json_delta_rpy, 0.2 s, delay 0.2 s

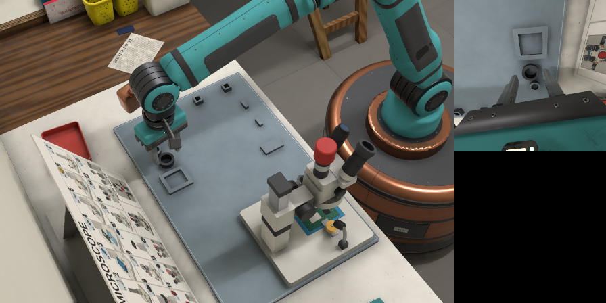R 864 -53 51, 0 0 -100, 99 14 0, 50. Camera 1164 743 1183, -30 -51 -80, -85 53 -2

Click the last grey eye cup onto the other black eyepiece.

{"arm": {"position": {"x": 1.0, "y": 0.4, "z": -8.0}, "rotation": {"roll": 0.0, "pitch": 0.2, "yaw": 0.0}, "grip": 0.43}}
